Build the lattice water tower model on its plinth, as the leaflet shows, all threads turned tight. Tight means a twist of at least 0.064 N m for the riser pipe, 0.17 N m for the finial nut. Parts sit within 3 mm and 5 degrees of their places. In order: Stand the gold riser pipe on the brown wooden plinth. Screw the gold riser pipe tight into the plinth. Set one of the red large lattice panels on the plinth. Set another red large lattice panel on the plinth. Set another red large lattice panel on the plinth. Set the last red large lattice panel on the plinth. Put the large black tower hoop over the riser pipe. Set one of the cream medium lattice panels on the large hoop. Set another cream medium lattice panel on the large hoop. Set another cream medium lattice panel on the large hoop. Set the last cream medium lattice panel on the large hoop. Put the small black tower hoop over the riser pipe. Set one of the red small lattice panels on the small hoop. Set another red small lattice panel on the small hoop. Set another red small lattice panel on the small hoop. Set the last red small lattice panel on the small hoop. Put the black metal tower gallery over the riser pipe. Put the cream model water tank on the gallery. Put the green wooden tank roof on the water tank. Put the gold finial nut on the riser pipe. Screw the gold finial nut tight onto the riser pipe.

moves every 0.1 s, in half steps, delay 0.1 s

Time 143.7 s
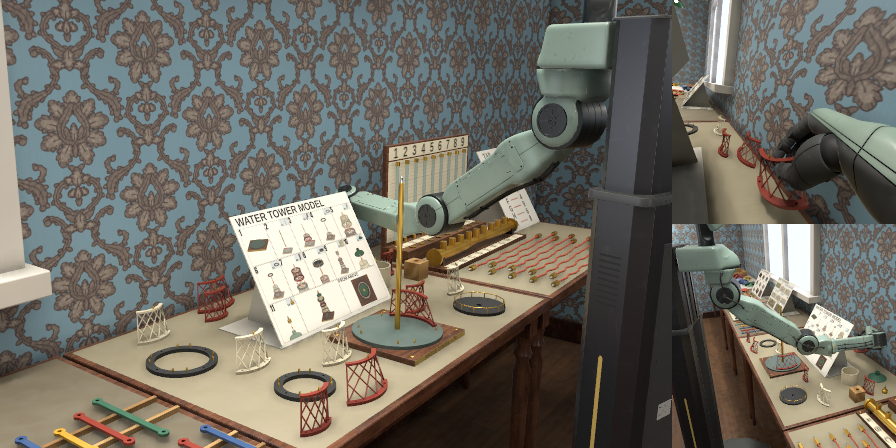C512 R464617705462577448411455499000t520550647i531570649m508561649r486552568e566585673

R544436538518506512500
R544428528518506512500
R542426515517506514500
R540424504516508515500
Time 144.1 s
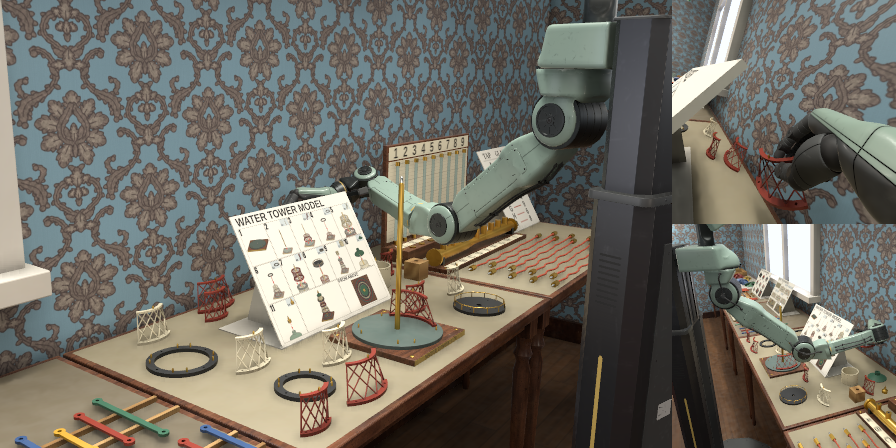C512 R473605712454579459414449497000t520550647i531570649m508561649r486552568e573591673

R539422493514508514500
R537422483512508514500
R533422472510510513500
R530422460510512513500
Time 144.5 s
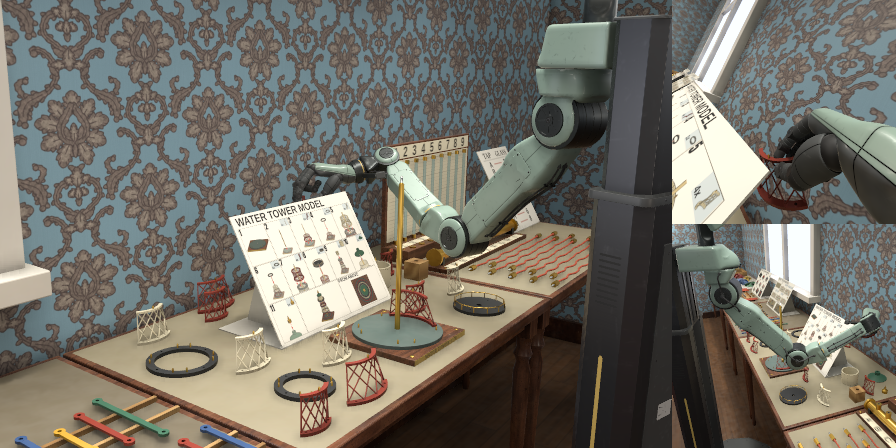C512 R481588712443577472420440496000t520550647i531570649m508561649r486552568e580598669

R529422449507514513500
R525426438504516511500
R520430427502516510500
R518438417501516508500
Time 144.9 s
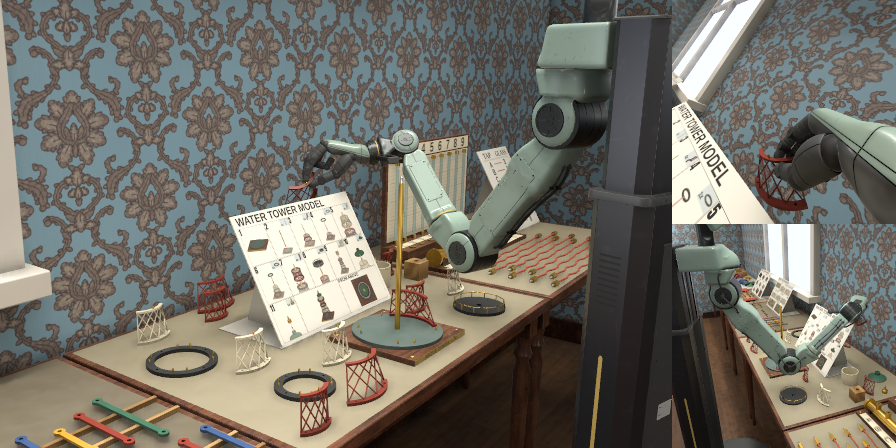C512 R487568700433573486426432502000t520550647i531570649m508561649r486552568e584605661

R515446412499518507500
R510454405496518505500
R506462403495520503500
R503472400494520501500m500492496
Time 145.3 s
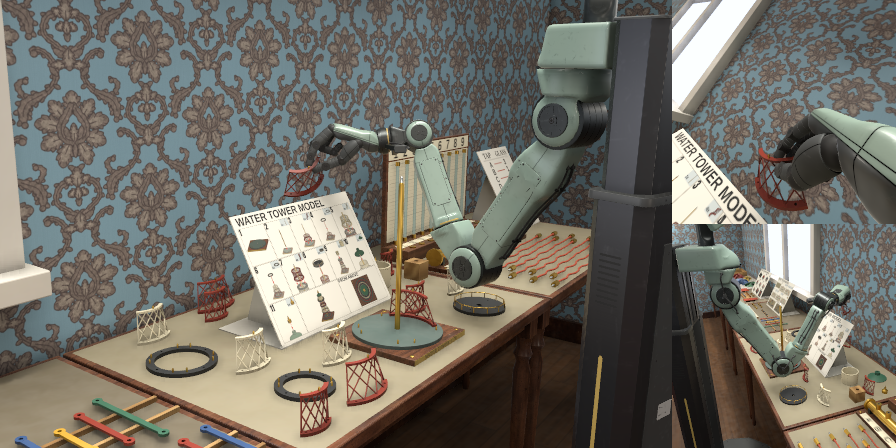C512 R490557680428570496430429513000t520550647i531570649m508561649r486552568e584611650

R500480398493520499500
R498490403491520498500
R496498412491518495500
R495504419491516495500i498492497
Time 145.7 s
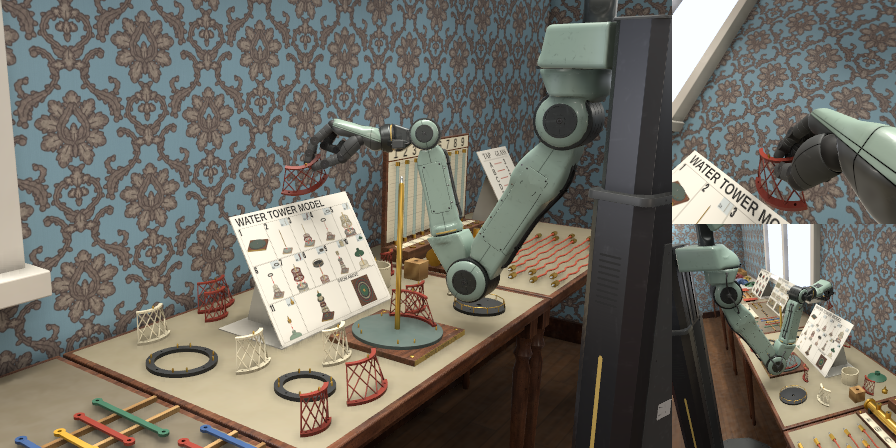C512 R490554658429570503433431529000t520550647i531570649m509561649r486552568e580614637

R494506431491514495500
R496504461495508496500
R499500489
hold
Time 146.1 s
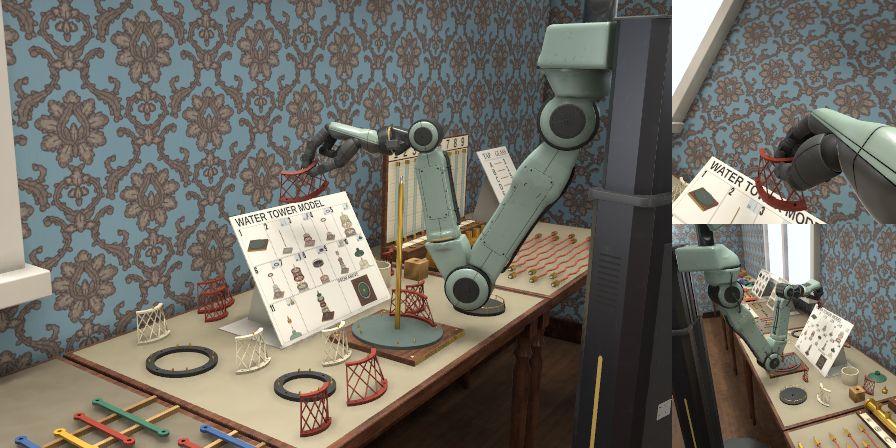C512 R489555646431572506434435538000t520550647i530570649m509561649r486552568e576615626

hold
hold
R495502483
R491504467500502500500
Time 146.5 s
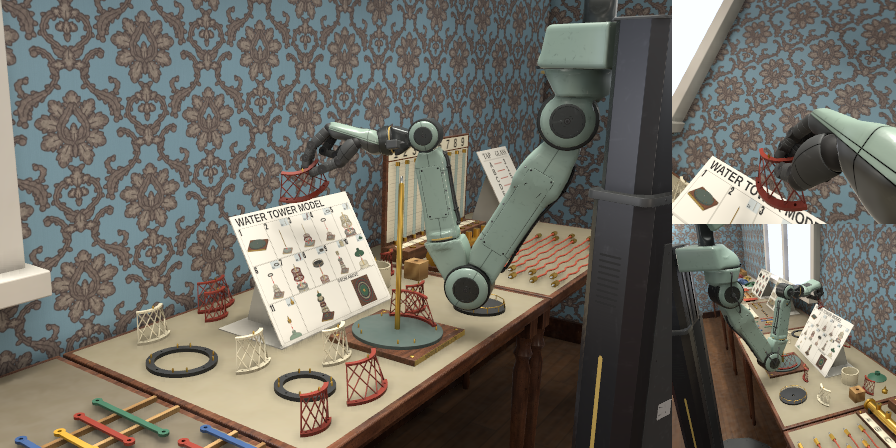C512 R489555646431572506434435538000t520550647i530570649m509561649r486552568e576615626

R486506453496508499500
R487504443493514497500
R488502439489520494500
R492500440488526493500
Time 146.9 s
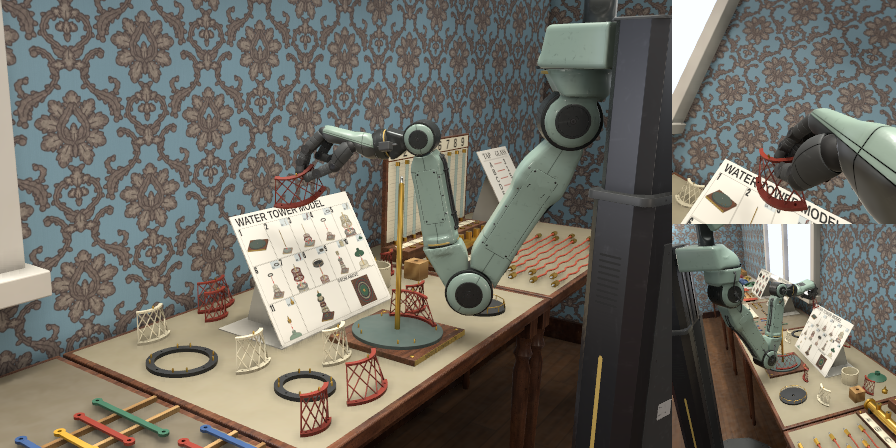C512 R486556636433574508436438546000t520550647i530570649m509561649r486552568e574615619

R494498441485526490500
R494494441484526487500
R495494442484522485500
R498492445485518483500
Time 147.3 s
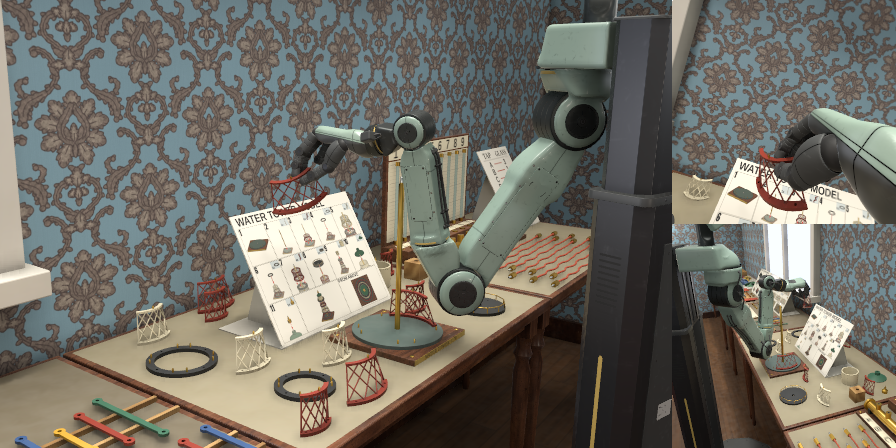C512 R485556623441580511443449564000t520550647i530570649m509561649r486552568e565610605

R499492450490512487500
R498494458495506491500
R499496476497502495500
hold
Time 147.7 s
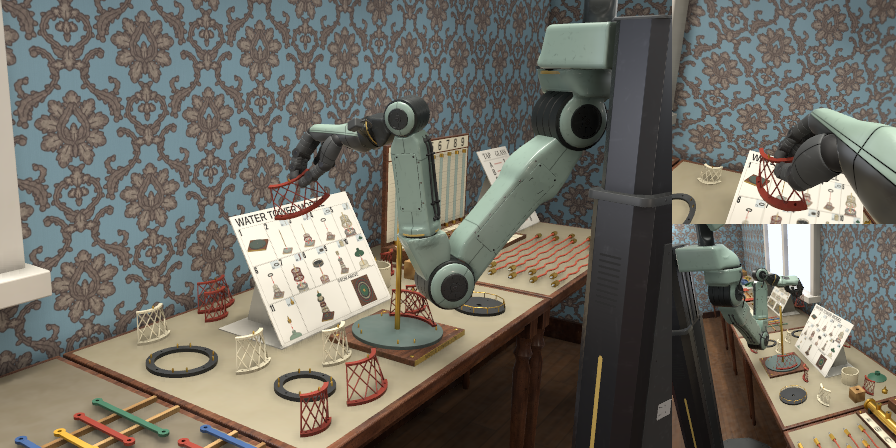C512 R485555612449585510445458572000t520550647i530570649m509561649r486552568e557603594

Rt501513496i499493498m498492495
hold
hold
B494500500
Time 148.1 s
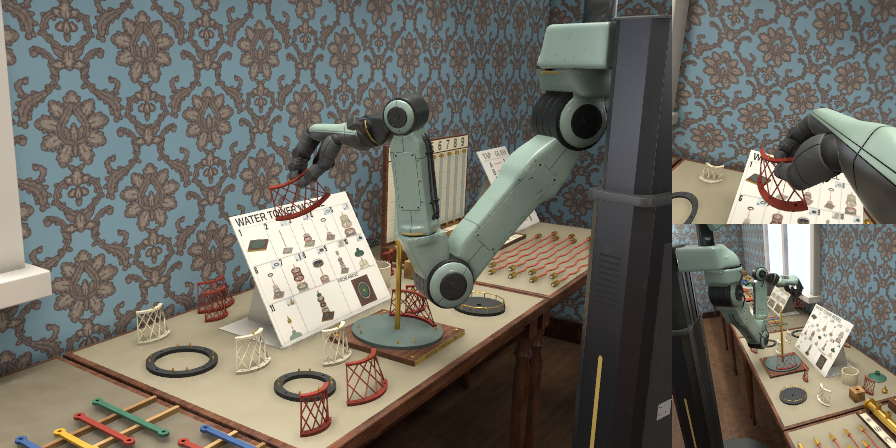C512 R485555612449586510444459572000t520550648i530570650m508561649r486552568e556602593

B482500500
B468500500
B458500500
B452500500
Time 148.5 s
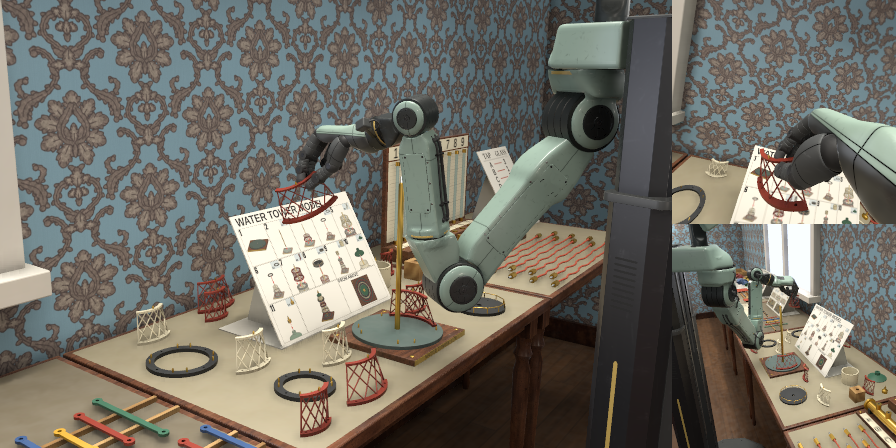C512 R490555604449586509444459572000t520550648i530570650m507561649r486552568e560602587

B451500499
B454500499
B461500499
B471500500
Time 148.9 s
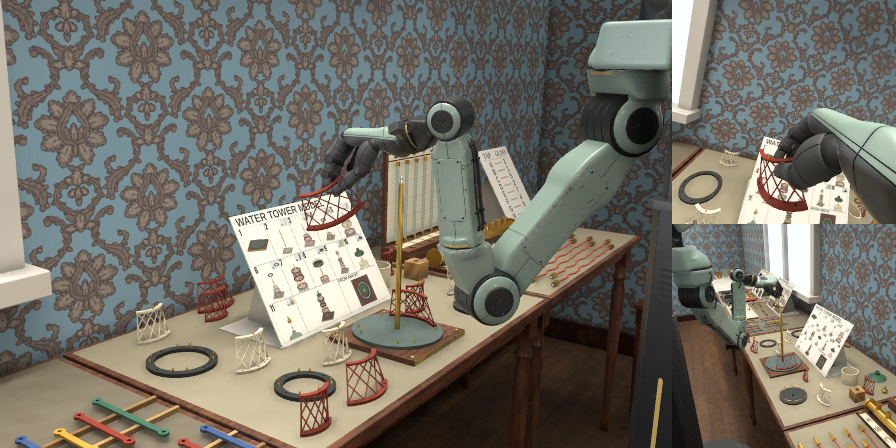C512 R503555587449586510445459572000t520550648i530570650m507561649r486552568e573602570

B483500500
hold
hold
hold
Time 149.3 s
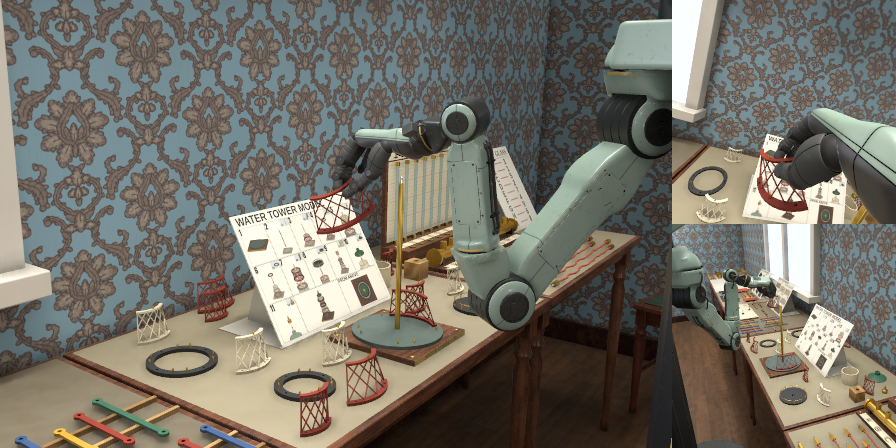C512 R507555582449586510445459572000t520550648i530570650m507561649r486552568e578602564

hold
hold
R506512502497506503500
R511530509497512507500
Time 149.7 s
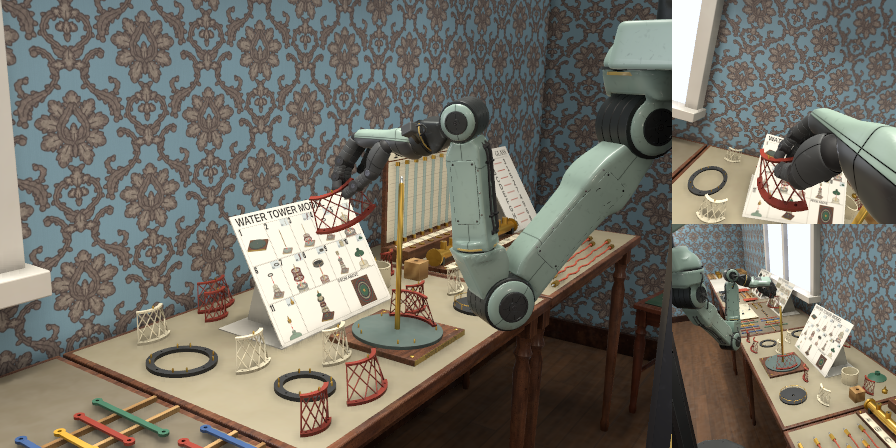C512 R507555582449585510445459573000t520550648i530570650m507561649r486552568e578602564

R522552515494518511500
R530570517492522514500
R533584519491526518500
R534588522489530520500
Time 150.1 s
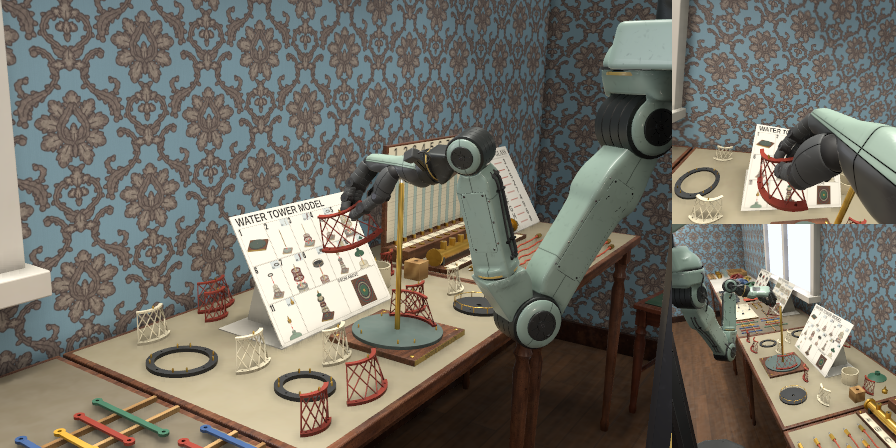C512 R511568586443581513461459582000t519550648i530570650m507561649r486552568e591612566

R534586522489530520500
R533584519491530518500
R533582519491530518500
R532582521489528520500
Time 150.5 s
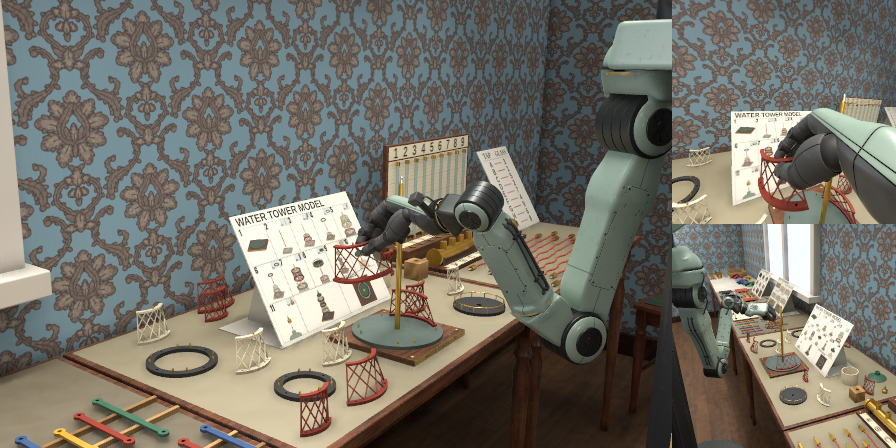C512 R519587591435573521487462591000t519550648i530570650m507561648r486552568e615622572

R531584522489528520500
R531584522488530518500
R531582519489530517500
R529578518490526515500
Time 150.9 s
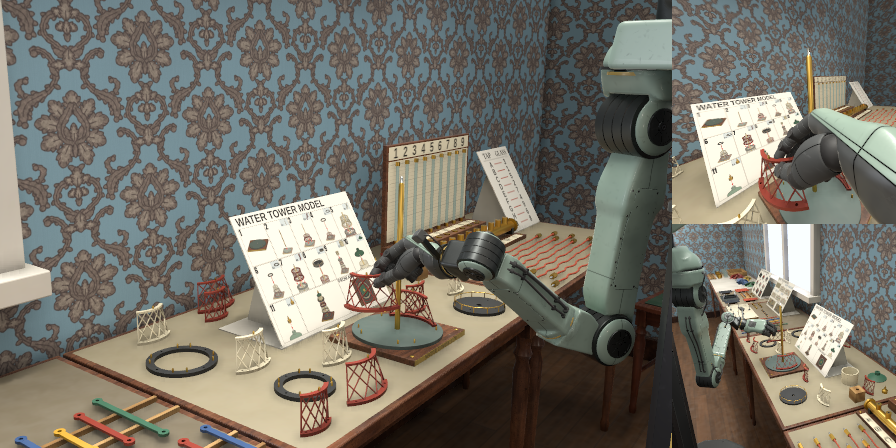C512 R526605596430565531513469594000t519550648i530570650m507561648r486552568e632625577

R523558516493520512500
R516540513494516508500
R512530510496510505500
R511522512
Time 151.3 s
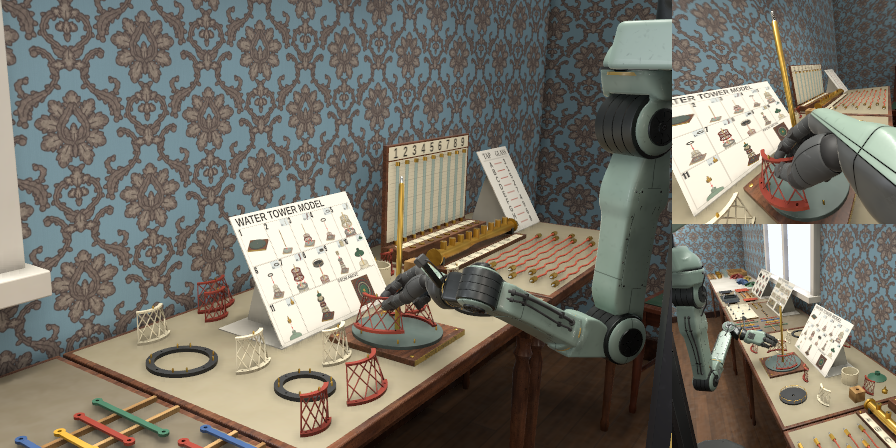C512 R530617600430560538529476593000t519550648i530570650m507560648r486552568e638625580

R507512508
hold
hold
hold
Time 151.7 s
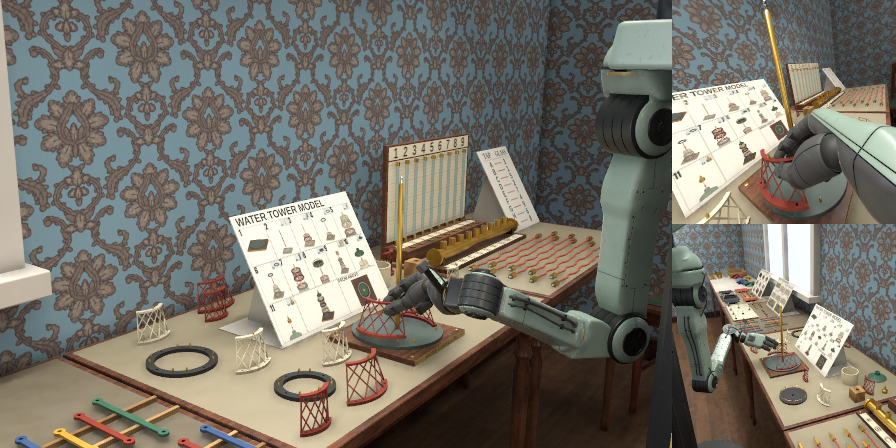C512 R531620601430560538530476592000t519550648i530570650m507561648r486552568e640625581

R503500503502500501500
R505502507505500504500
R507504508505500507500
R505502507505500507500
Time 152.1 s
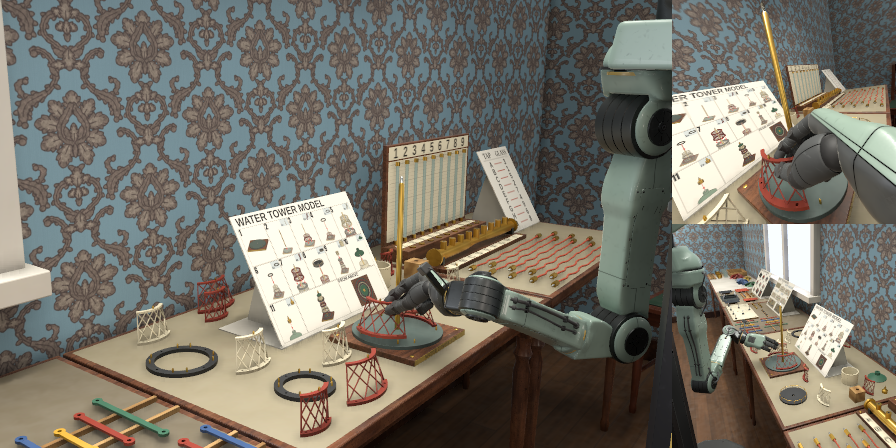C512 R532620602429558539530475592000t519550648i530570650m507561648r486552568e641625581

R505502507503500505500t500513495m500493496
R506502505503500505500
hold
R500500500
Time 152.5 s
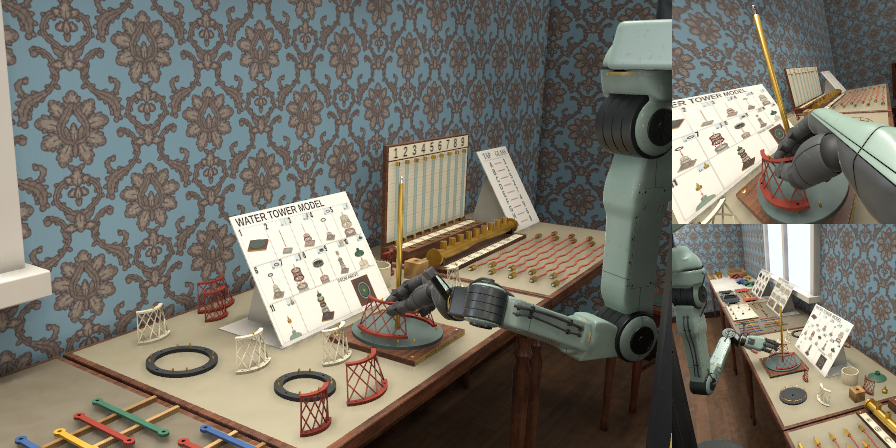C512 R533621603426554541531473591000t519550648i530570650m508561649r486552568e645625582

hold
hold
R500500500500502503500
R500500500499502504500
R500506500497502503500
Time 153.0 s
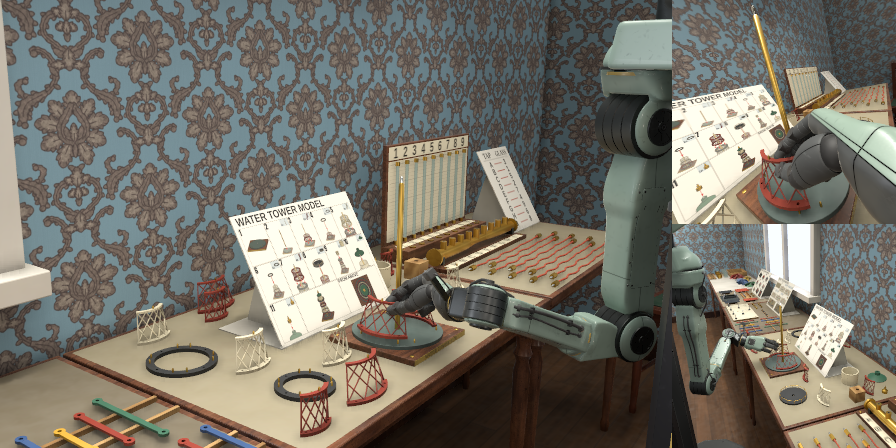C512 R533621603426553541532474591000t519550648i530570650m508561649r486552568e645625582

R500510500
R500512500
R500514500
Rt502513495
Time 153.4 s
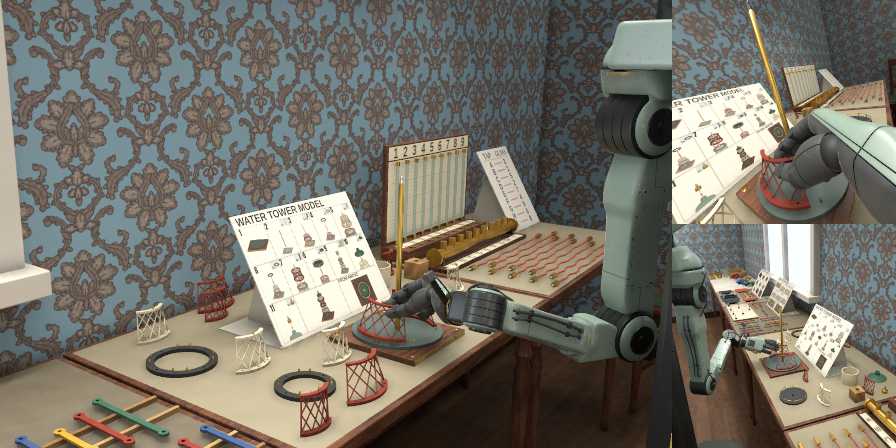C512 R533623603426553542533475591000t519550648i530570650m508561649r486552568e645625582

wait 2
R500502500t501509497i500495498m499494497
Rt500503499i500498499m500498499
Rt500499500i499500500m500501500
Ri499501500
Rt499499500m500501500
Rt499499500i500501500
Rt499497500i500503500m500503500
Rt499490500i501507500m500509500r500499503
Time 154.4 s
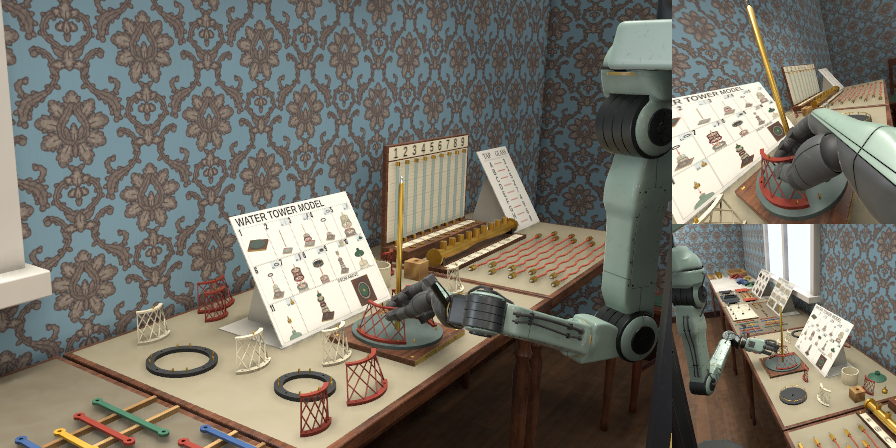C512 R533624603426553542533475591000t520549648i530572650m509563649r486552568e645625583

Rt499486500i501507500m500511500r500498507
Ri501504500r500497508
Rt501496501m500505501r500498507
Rt501500501i500499500r500499505
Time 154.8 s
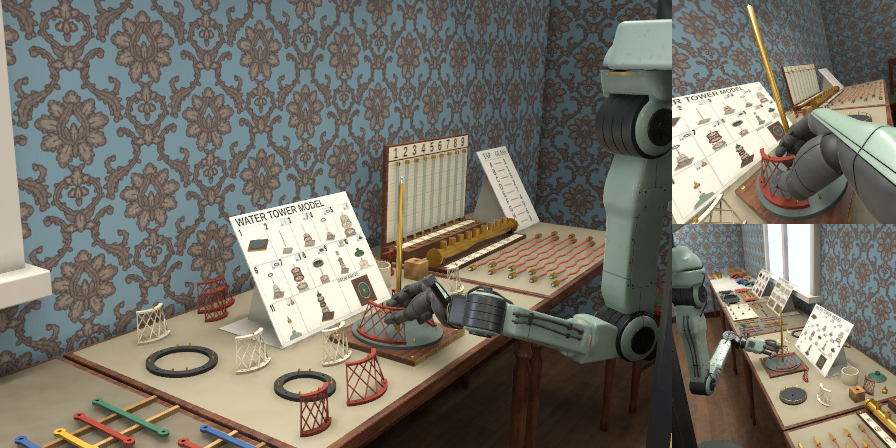C512 R533624603426553542533475591018t519538648i530579650m509573649r486550573e645625583

Ri500498500
Ri500497500r500500502
hold
hold
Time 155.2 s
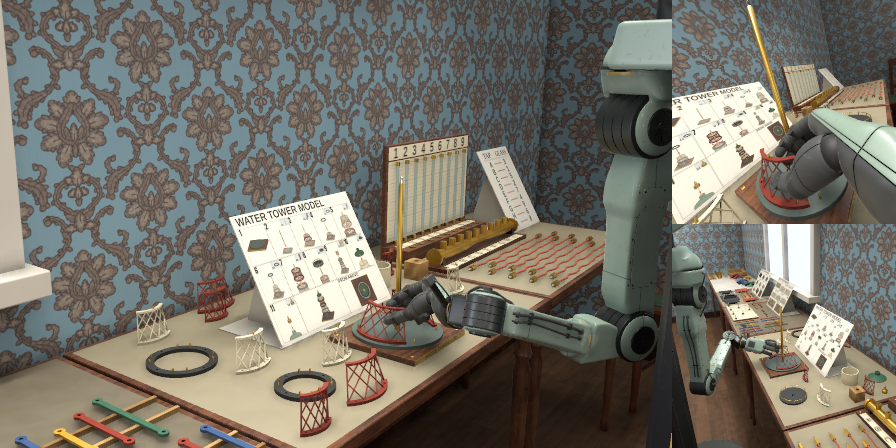C512 R533624603426553542533475591021t519536649i531577650m509576650r486548579e645625583

R498486499499502502500t500498500i500501500m500502500
R500472497497502503500
R500462497496502505500
R500460497
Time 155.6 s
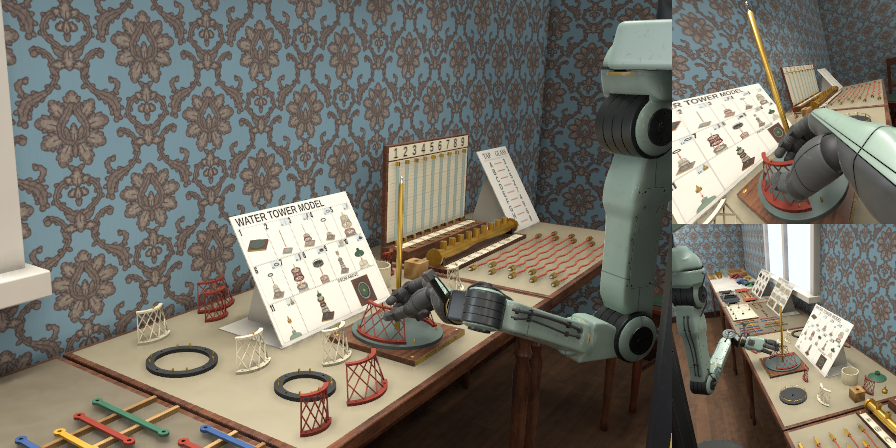C512 R532621603426552542534476591023t519535649i531577650m509577650r486548580e644625582

R495470496498498499500
R489480494502494494500
R485480490504488488500
R482480488507482482500
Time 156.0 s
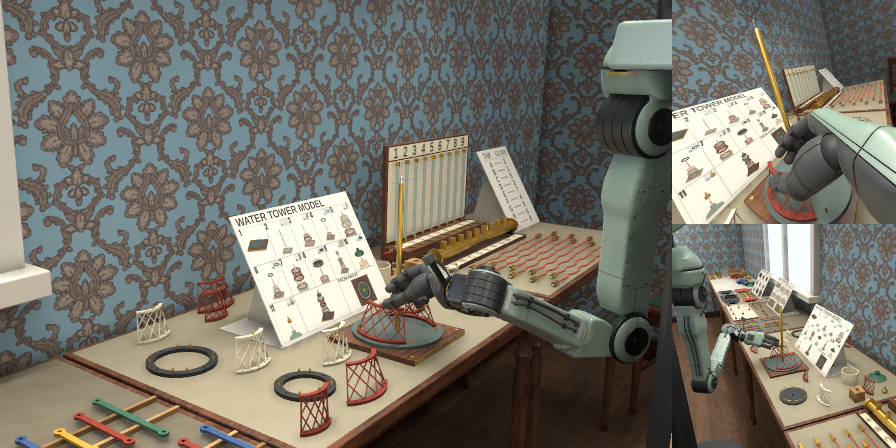C512 R531614602425553540533477592024t519534649i531577650m509578650r486548580e641625581

R479480488506480479500
R473480489506480479500
R472484487507482482500
R476488488504486488500
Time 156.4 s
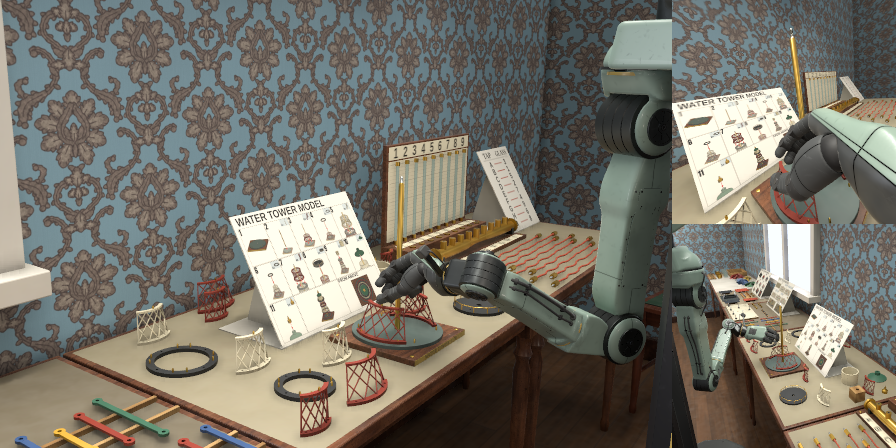C512 R527610599429563532515469594024t519534649i531577650m509578650r486548580e637625579

R487492494502492494500
hold
hold
hold
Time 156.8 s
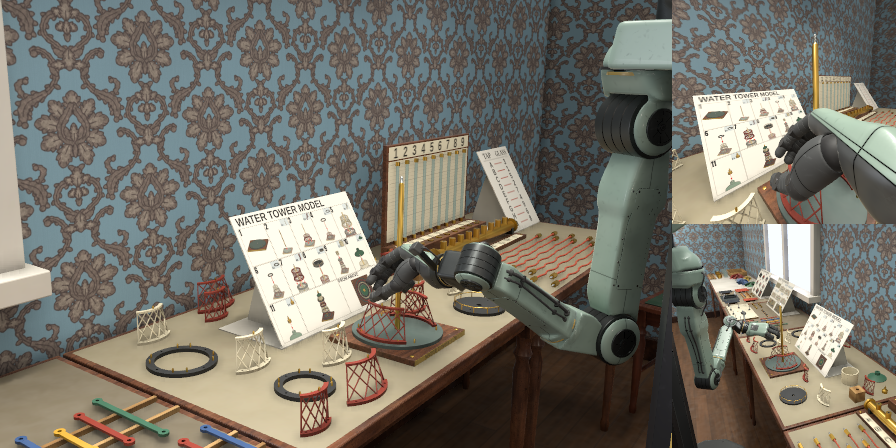C512 R523608597431566529507466594024t519534649i531577650m509578650r486548580e635625579

B499500500
B493500500
B481500500
B467500500
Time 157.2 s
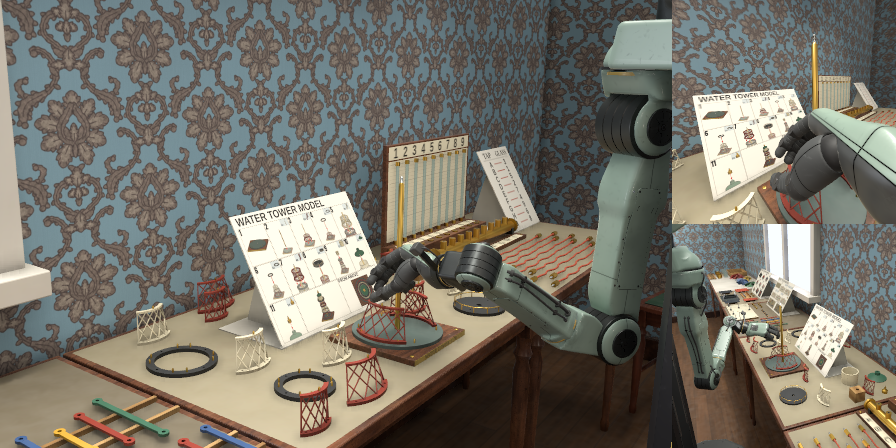C512 R523609597431566529507466594024t519534649i531577650m509578650r486548580e636625578

B457500500
B452500500
B451500500
B454500500
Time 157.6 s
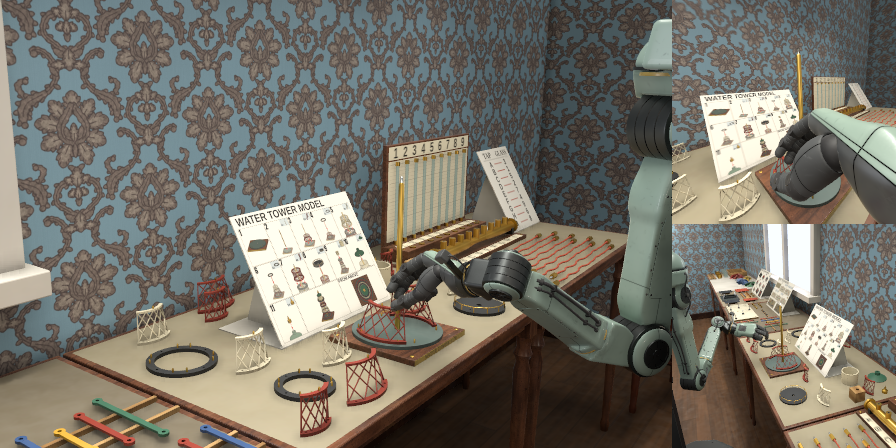C512 R534608582431566529507466594024t519534649i531577650m509578650r486548580e646625563

B461500499
B471500499
B484500500
hold
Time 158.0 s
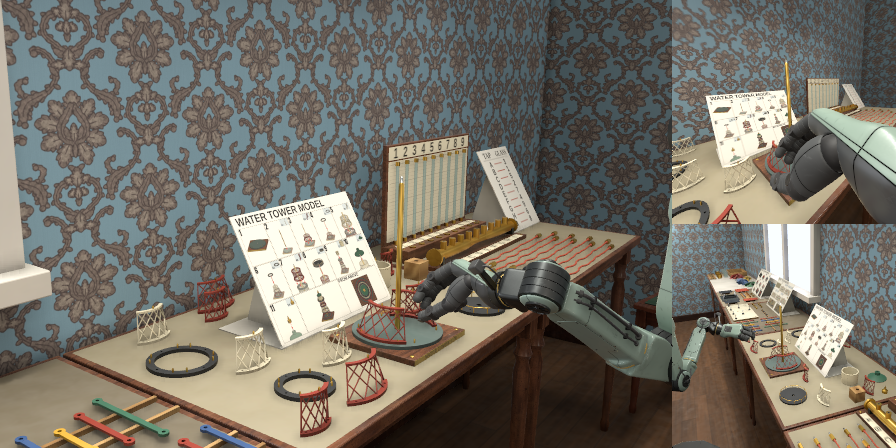C512 R545608568431566529507466594024t519534649i531577650m509578650r486548580e656625549

R496502505498500499500
R499502502
hold
hold
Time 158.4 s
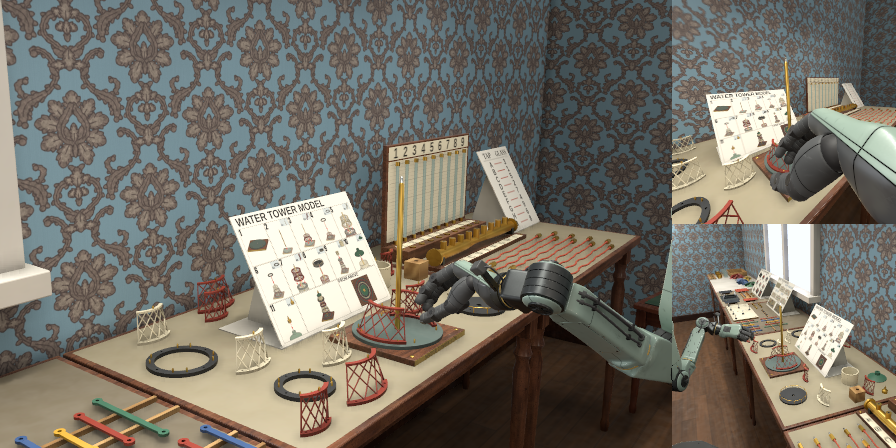C512 R545609567431567529507466594024t519534649i531577650m509578650r486548580e656625548

hold
R499500502
hold
hold
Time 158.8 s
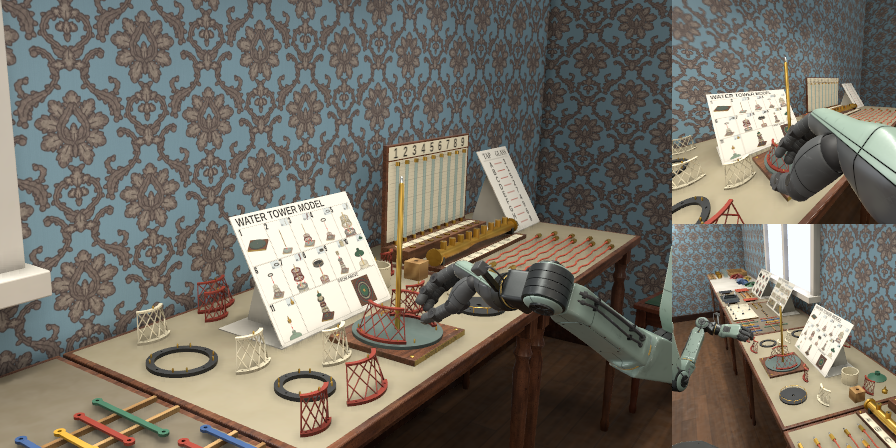C512 R545609567431567529507466594024t519534649i531577650m509578650r486548580e657625548

hold
R494502498501496496500
R489504494503490490500
R482506491504484485500
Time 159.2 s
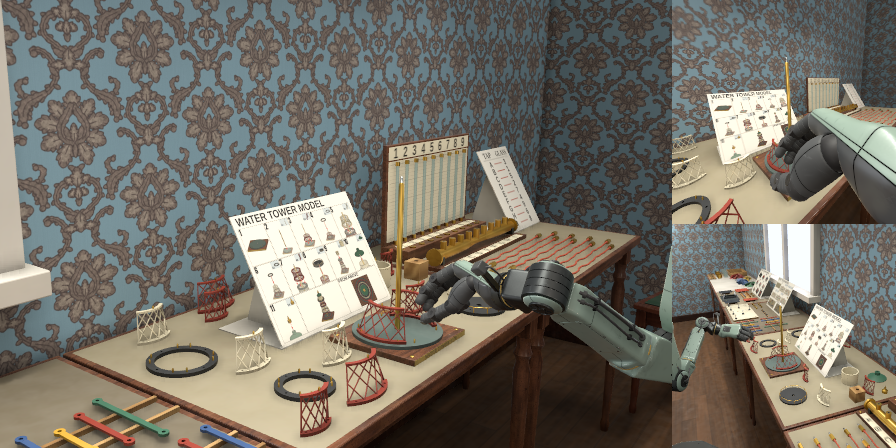C512 R545609567432567528505466594024t519534649i531577650m509578650r486548580e656625548

R474506487507480482500
R471506485508476478500
R471508485507474475500
R474506487507476475500
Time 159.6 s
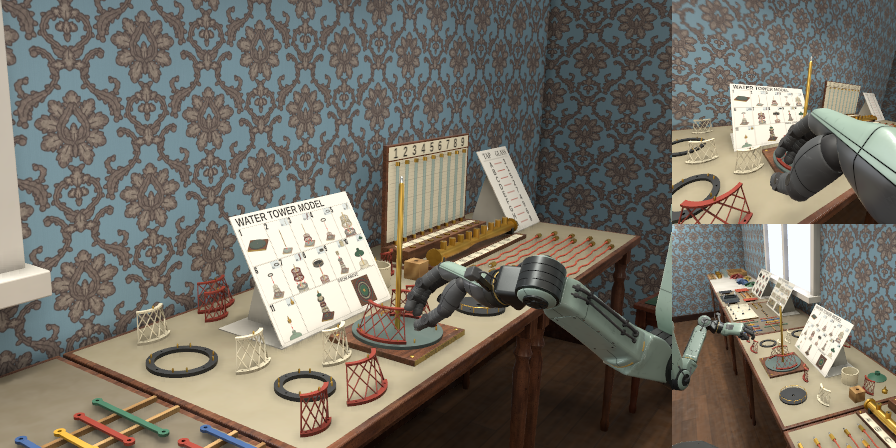C512 R540611564438576522486462592024t519534649i531577650m509578650r486548580e653625548

R476504488510476475500
R474504487508476473500
R474506487507476475500
R473508486507476475500
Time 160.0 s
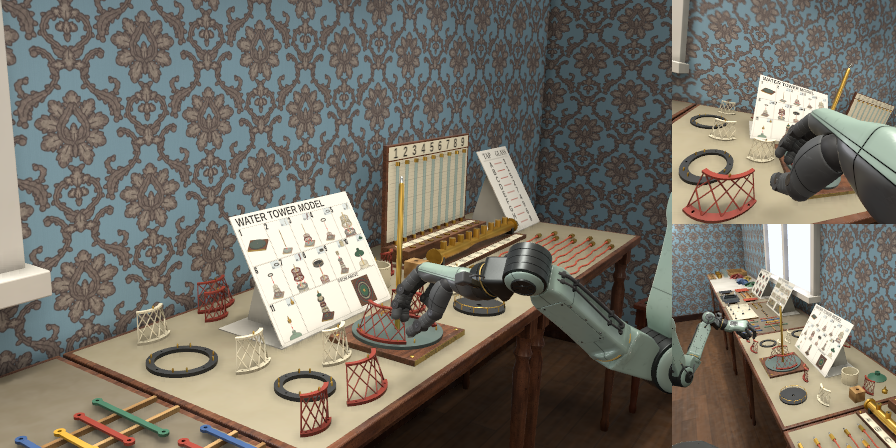C512 R534613561451586517462462584024t519534649i531577650m509578650r486548580e647624546

R468508482508476473500
R461512479508474473500
R456516475507474475500
R453518472505478478500
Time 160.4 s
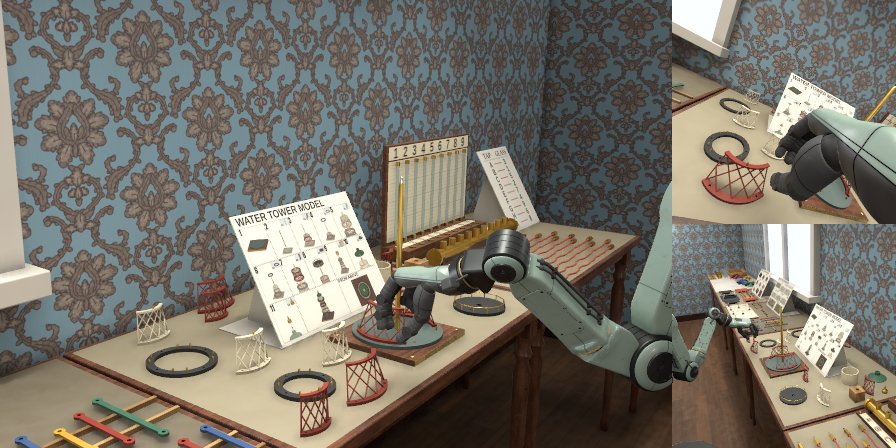C512 R528615557467593515439467572024t519534649i531577650m509578650r486548580e637622545

R456518472505480481500
R466514478504484485500
R478510485502490491500
R489504494500494497500
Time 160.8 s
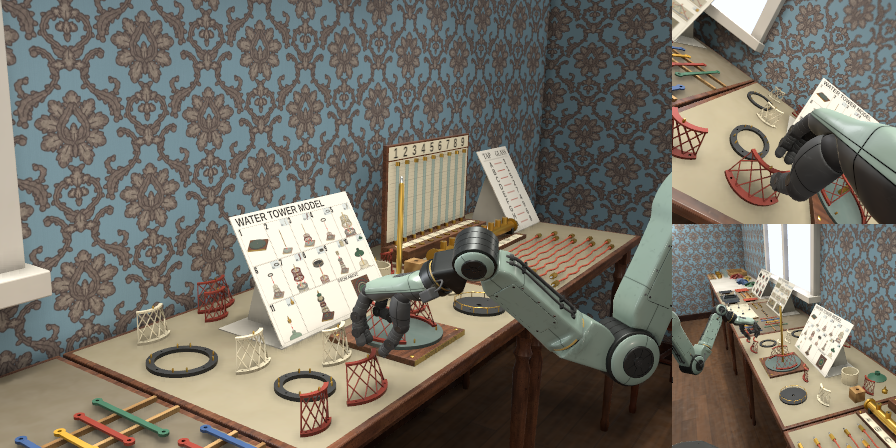C512 R520619552479597515425474561024t519534649i531577650m509578650r486548580e627619543

hold
hold
hold
R500516500
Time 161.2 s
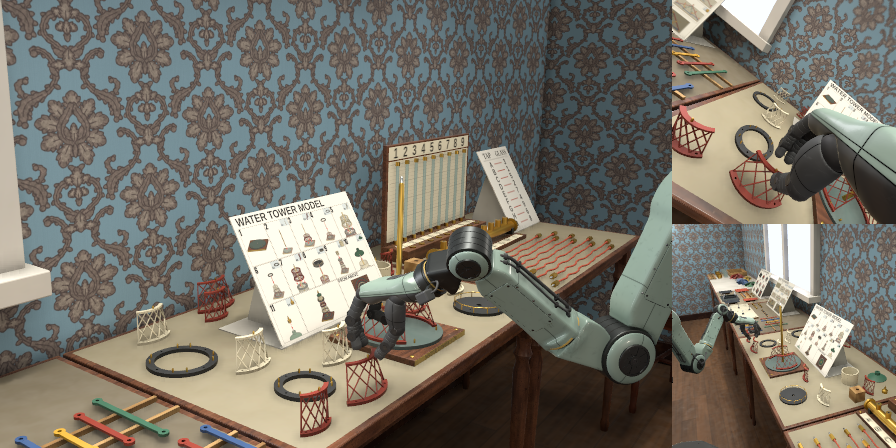C512 R518620550481597514422476558024t519534649i531577650m509578650r486548580e625618543

R499532502502500501500
R499536502
R499532502
R500520500
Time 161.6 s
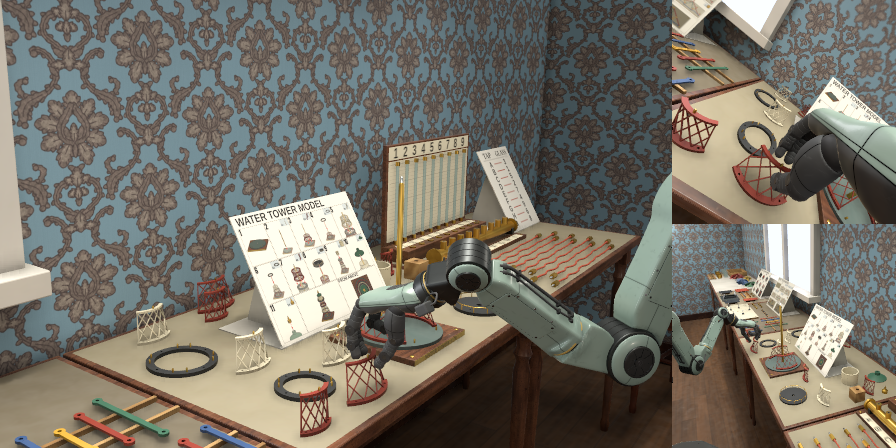C512 R517625551481597515422475558024t519534649i531577650m509578650r486548580e628619543

R500506500
hold
hold
Rt500504500i500497500m500496500
Rt500506500i500496500m500495500
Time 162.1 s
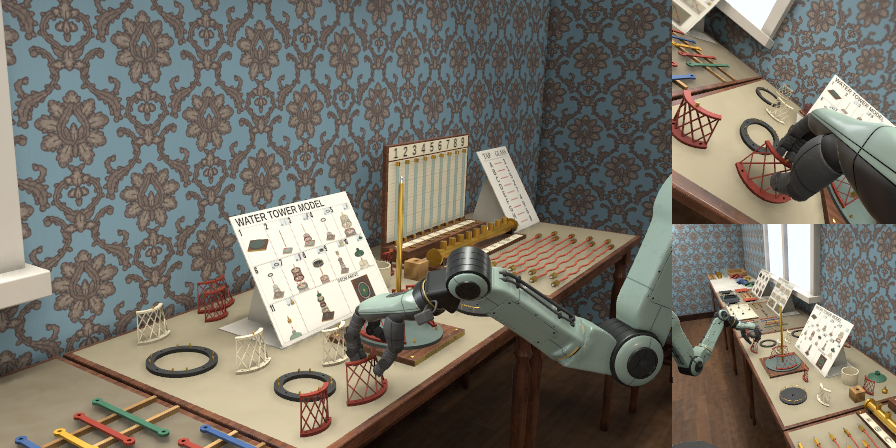C512 R517628551480597515422475558024t519534649i531577650m509577650r486548580e629620544

Ri500496500m500495500
Rt500505500i500496500m500495500
Rt500504500i500496500m500495500
Rt500504500i500495500m500494500
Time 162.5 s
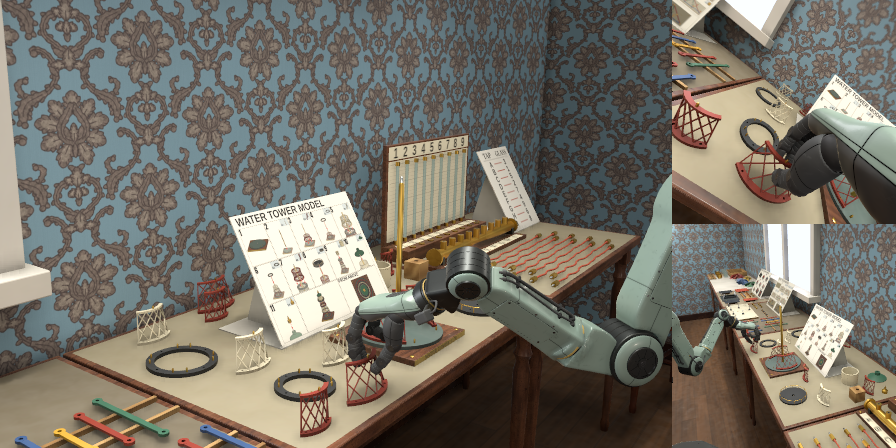C512 R517628551480597515422475558011t519541649i531572650m509571650r486548580e629620544

Rt500505500i500495500m499494500
Rt500505500i500495500m499494500
Rt500505500i500495500m500495500
Rt500501500i500495500m500499500
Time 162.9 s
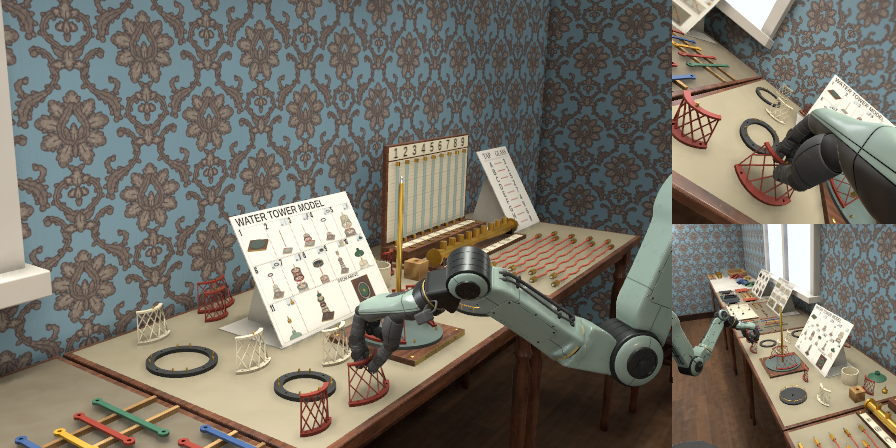C512 R517628551480597515422475558000t519546649i531567650m508564651r486548580e629620544

Rt501507498i499497499m500497498r500500499
Rt501513495i498495497m499494496r500500497
R500490500t502519492i498493496m499492495r500500496
R503474500t502517493
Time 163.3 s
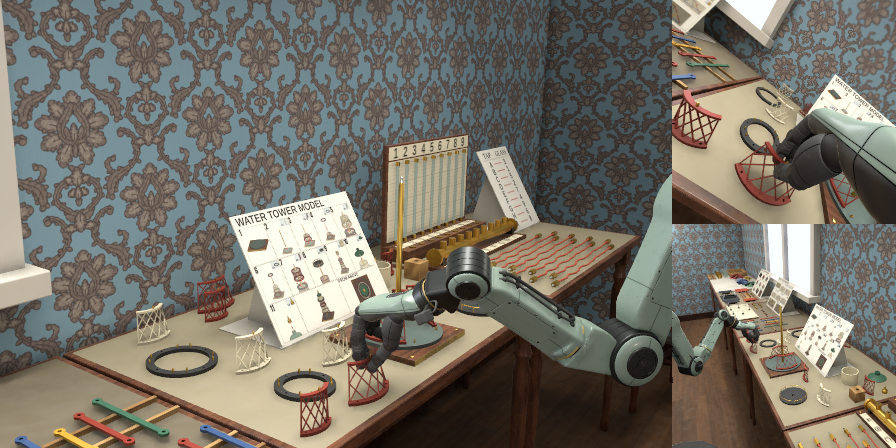C512 R517628551481597515422476558000t519548648i530565650m508563650r486548578e629620544

R503462500i499492497m499492496r500500497
R501462498t502515495r500500497
R501472498500502500500r500500497
R501486498i498493498r500501497
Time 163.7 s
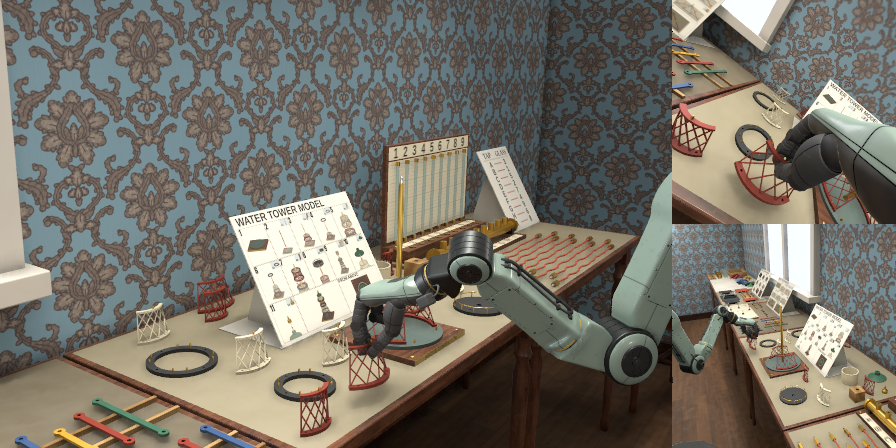C512 R518621551480597515423475558000t519550648i531564649m507563649r486548574e627619543

Rr500501497
hold
Rr500501497
R505500509
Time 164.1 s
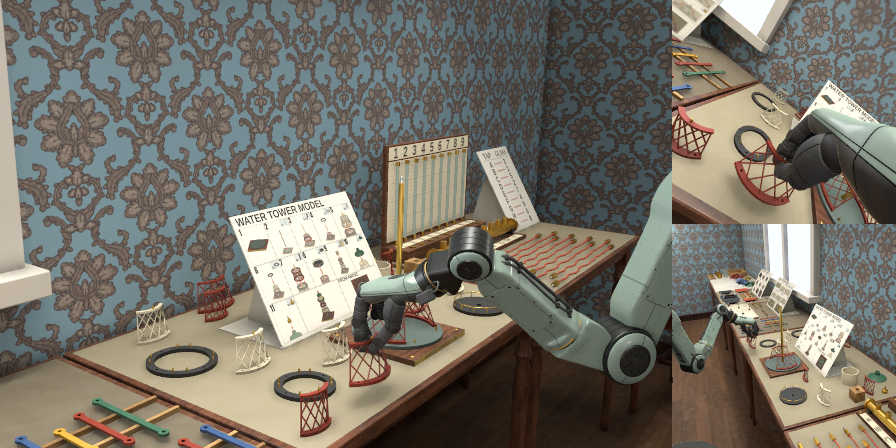C512 R518620550480597515423475559000t519549648i530564650m507563649r486549570e626618543

R516500525
R529498544r500502499
R540496563
R549496576501498498500
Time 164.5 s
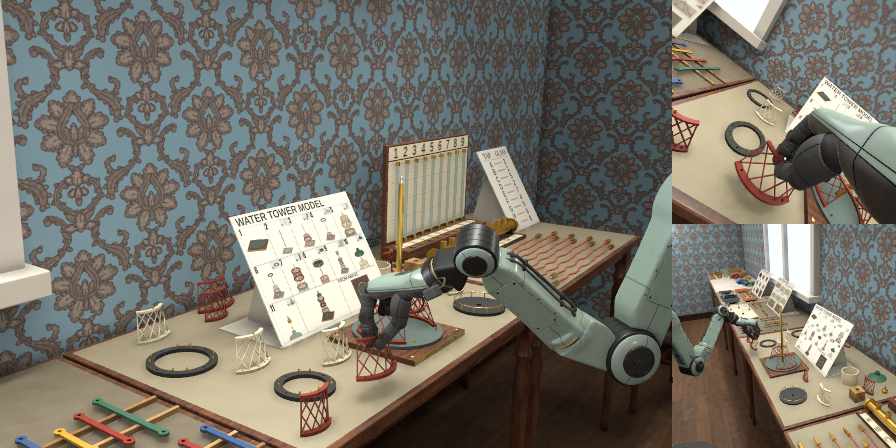C512 R521620556480597515423475559000t519550648i530564650m507563649r486551568e629620545

R555496585503498497500
R557494589504500495500
R555494591504500495500
R555494591504498498500
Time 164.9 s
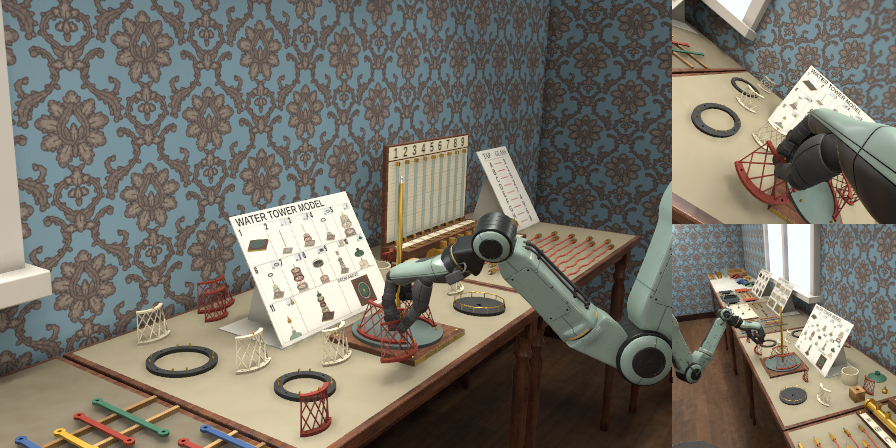C512 R535618577482597516422476557000t519550648i530564650m507563649r486552568e638623551

R553494591504498498500
R549494589
R545494585
R536496573501502498500
